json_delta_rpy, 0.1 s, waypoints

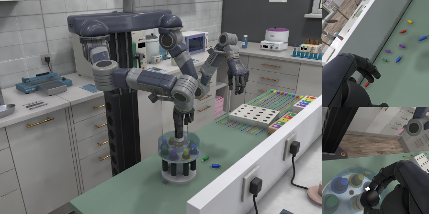R 538 -112 187, -1 1 -100, -78 62 1, 29, tips 15 23 124, 23 68 125, 6 67 126, -10 40 66, -21 40 59. L 462 281 247, 0 0 -100, -94 34 0, 46, tips 15 -16 125, 24 -77 126, 6 -77 126, -10 -40 66, -21 -39 60. Base. Camera 1278 -729 677, -75 54 -38, 59 80 -2

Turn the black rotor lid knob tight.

{"right": {"position": {"x": 0.1, "y": -0.6, "z": -0.1}, "rotation": {"roll": -0.3, "pitch": -0.2, "yaw": -2.0}, "grip": 0.10, "thumb": {"thumb_x": 2.0, "thumb_y": 17.9, "thumb_z": -4.9}, "index": {"index_x": -0.3, "index_y": -10.3, "index_z": -2.2}, "middle": {"middle_x": 0.0, "middle_y": -10.3, "middle_z": -3.5}, "ring": {"ring_x": 0.0, "ring_y": 0.0, "ring_z": -1.5}, "little": {"little_x": 0.1, "little_y": 0.0, "little_z": -1.0}}, "left": {"position": {"x": 0.0, "y": -0.8, "z": 0.2}, "rotation": {"roll": 0.1, "pitch": 0.0, "yaw": 0.0}, "grip": 0.49, "thumb": {"thumb_x": 0.3, "thumb_y": -0.2, "thumb_z": 0.3}, "index": {"index_x": 0.0, "index_y": 0.5, "index_z": 0.1}, "middle": {"middle_x": 0.0, "middle_y": 0.1, "middle_z": 0.0}, "ring": {"ring_x": -0.1, "ring_y": -0.1, "ring_z": -0.9}, "little": {"little_x": 0.3, "little_y": 0.1, "little_z": 0.0}}, "base": {"forward": -0.1, "left": -0.1, "turn_left": 0.0}}
